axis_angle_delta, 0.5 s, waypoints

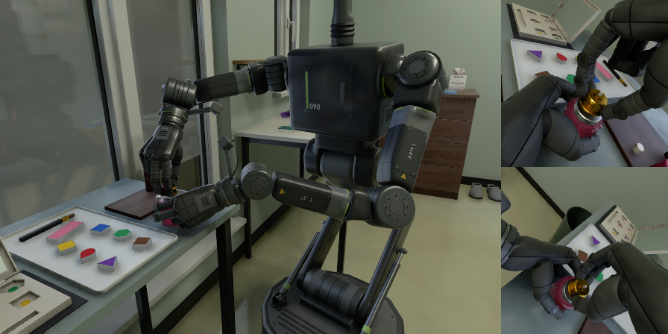R 552 -122 89, 3 -1 -100, 88 48 2, 21, tips 14 29 124, 24 64 126, 7 65 125, -10 43 57, -22 42 52. L 555 -135 33, 9 -88 -46, -99 -10 0, 36, tips 15 -19 124, 24 -68 125, 7 -73 125, -11 -43 56, -22 -42 51. Base. Camera 932 493 369, -69 -65 -32, -68 73 -2

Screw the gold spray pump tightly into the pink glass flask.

right position: 0.0 0.1 -0.2; rotation: -0.01 0.00 -1.00 61.5; gripper: 0.7; thumb: 0.2 0.4 -0.1; index: -0.1 -0.1 -0.1; middle: -0.1 -0.3 -0.1; ring: 0.0 -0.1 0.2; little: 0.1 -0.1 0.2
left position: 0.0 0.0 0.0; rotation: -0.61 0.73 0.30 0.2; gripper: 2.1; thumb: 0.1 -2.4 -0.6; index: -0.1 0.7 -0.2; middle: -0.1 1.4 -0.4; ring: 0.0 0.0 0.0; little: 0.1 0.0 0.0
base: 0.0 0.0 0.0
